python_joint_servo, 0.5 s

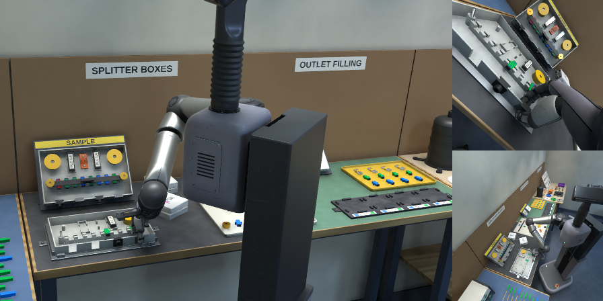R joints 82 31 50 129 37 97 -24, 332 -97 30, 1 0 -100, 73 -68 1, 16, tips 13 26 104, 20 53 105, 5 54 105, -8 36 47. Torso joints 834. Base. Camera -486 1126 857, 40 -85 -36, -89 -44 6
arm.servo_j([1.425, 0.542, 0.881, 2.259, 0.647, 1.697, -0.420])
arm.gripper.move(0.016)
arm.move_thumb(0.013, 0.026, 0.104)
arm.move_index(0.020, 0.053, 0.105)
arm.move_middle(0.005, 0.054, 0.105)
arm.move_ring(-0.008, 0.036, 0.047)
torso.move(0.834)
base.move(0.000, 0.000, 0.000)

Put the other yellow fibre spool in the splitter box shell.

arm.servo_j([1.491, 0.590, 0.934, 2.346, 0.740, 1.765, -0.399])
arm.gripper.move(0.018)
arm.move_thumb(0.013, 0.024, 0.104)
arm.move_index(0.020, 0.055, 0.105)
arm.move_middle(0.005, 0.054, 0.104)
arm.move_ring(-0.008, 0.034, 0.055)
